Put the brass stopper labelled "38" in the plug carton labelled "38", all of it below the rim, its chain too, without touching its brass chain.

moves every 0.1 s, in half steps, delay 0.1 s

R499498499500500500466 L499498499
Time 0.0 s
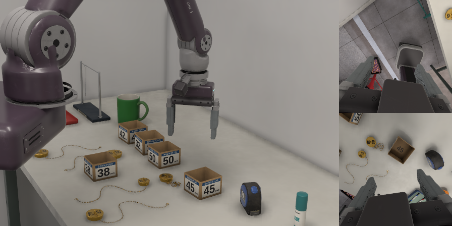C518 R519615564500600501598500479094e490501534 L347592599500600500598500479094e349480555

R497498503500498500500
R492500511500492500500
R482510524500484500500
R473524538500474500500
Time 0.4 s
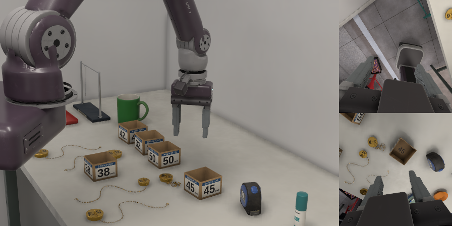C518 R517617568500600500599500489060e489503537 L347592599500600500598501479094e349480555

R465542555500464500500 L499500499
R458556568500460500500
R456570569500456500500
R459578564503456500500
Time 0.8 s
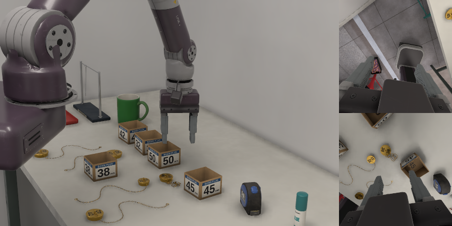C518 R509629581500600499599500516060e485515548 L347592599500600500598501479094e349480555

R468574550503458500500
R476560535503462500500
R484542521503472500500
R493526510501482499500
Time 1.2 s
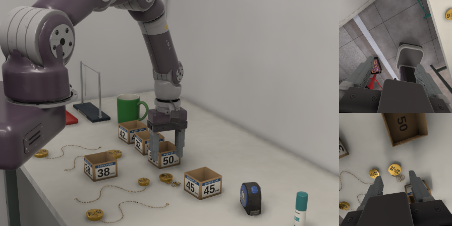C518 R503643590500600499591500543060e482529555 L347592599500600500598501479094e349480555

R497512503500492500500
hold
hold
hold
hold
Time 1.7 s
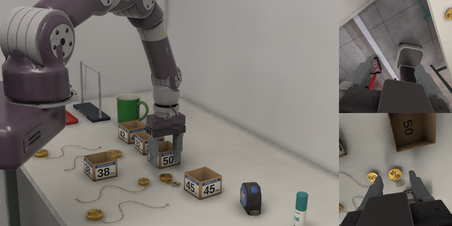C518 R503645591500600499589500546060e482531555 L347592599500600500598501479094e349480555

hold
R499496496
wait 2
R499500499
R499506499501498499500
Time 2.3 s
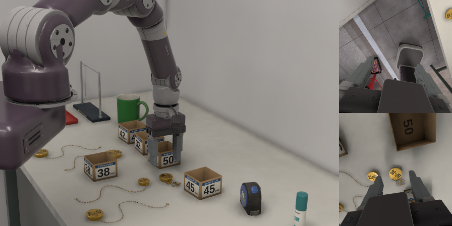C518 R503644590500600499589500546060e482530555 L347592599500600500598501479094e349480555

R497516500
R497526500
R497532500500500500490
R499532499
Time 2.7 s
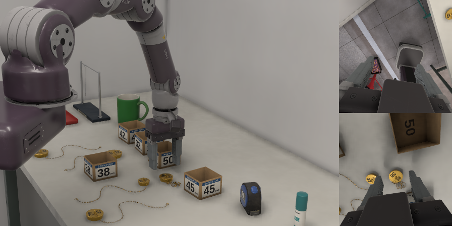C518 R503649591500600500589500546060e482535556 L347592599500600500598500479094e349480555

R499526499
R499516499
R499508499
R500502497
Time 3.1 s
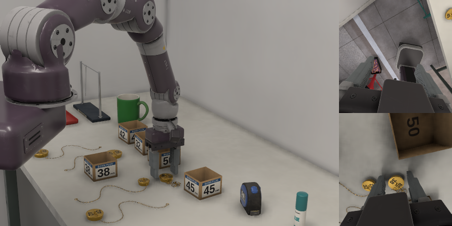C518 R502654591500600499589500546050e482540556 L347592599500600500598501479094e349480555

hold
hold
R499498499501500501493
hold
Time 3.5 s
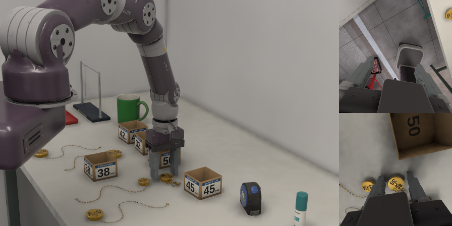C518 R503655591500600500589500546050e483540556 L347592599500600500598501479094e349480555

hold
hold
R499498499500500500496
hold
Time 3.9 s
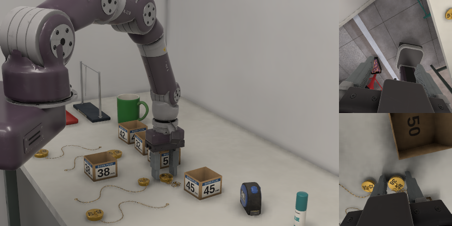C518 R503655591500600500589500546039e483540556 L347592599500600500598501479094e349480555

R499498499501500499496
hold
hold
hold
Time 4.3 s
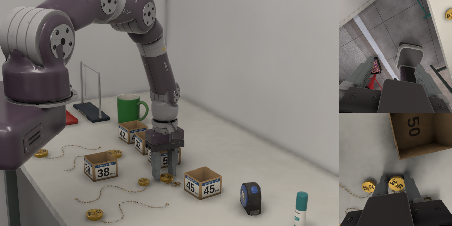C518 R502655591500600501589499546037e482539556 L347592599500600500598501479094e349480555

R500498497500500500490
R500498497500500500490
R500498497500500500490
hold
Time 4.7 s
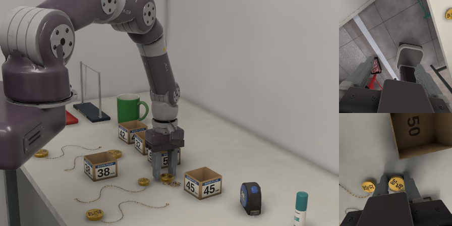C518 R503655591500600500589500546036e483539556 L347592599500600500598501479094e349480555

hold
R499486499
R499468499
R499438499
R499412499
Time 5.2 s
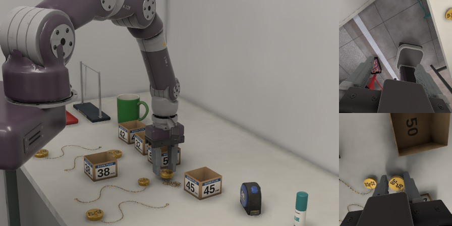C518 R503647591501600501589499546036e482532555 L347592599500600500598501479094e349480555

R499392499
R499378499500498500500
R499372496501496499500
R499372496503496497500
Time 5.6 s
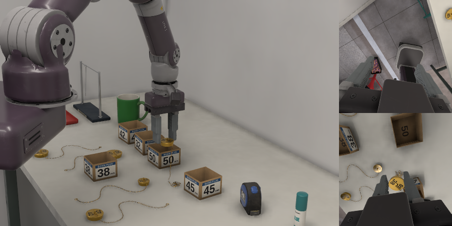C518 R502622591502600503588497548036e479511550 L347592599500600500598501479094e349480555

R499372499504498496500
R499372499506498494500
R494372500507498496500
R486374503508500497500
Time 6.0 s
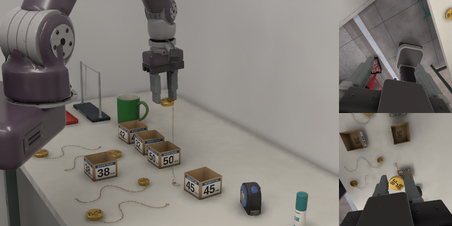C518 R502594591506599508587491549036e472491539 L347592599500600500598501479094e349480555

R475388506507500499500
R463402509
R449420511501500504500
R435440514501500507500
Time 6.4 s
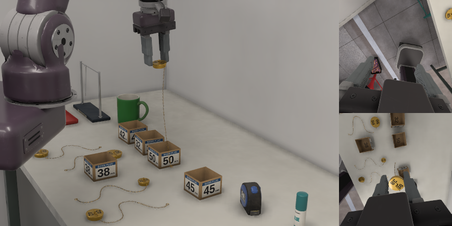C518 R494572593506599512587489548036e464480531 L347592599500600500598501479094e349480555

R422464518500500508500
R411478521497498508500
R410490523497498508500
R411496521499500510500
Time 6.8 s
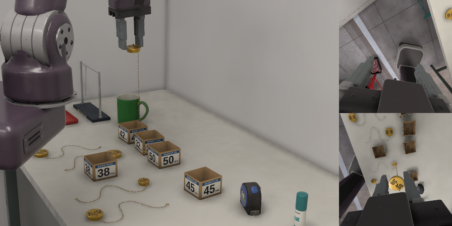C518 R475567598500599511587494549036e457478531 L346592599500600500598501479094e349480555

R417498518499500510500
R428498516499500507500
R443498511500500506500
R456498510
